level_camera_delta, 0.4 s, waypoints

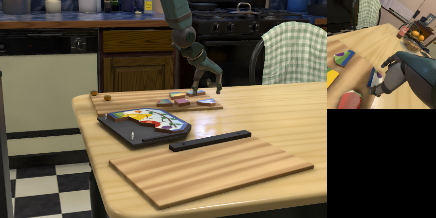R 157 393 1498, -6 98 19, 95 0 31, 48, tips 15 4 125, 15 90 126, 6 44 74. Base. Camera 1198, 1 29 96, 100 -2 0

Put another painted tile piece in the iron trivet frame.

R501529499500500500499t500500500i500501500m500500500 B500500500
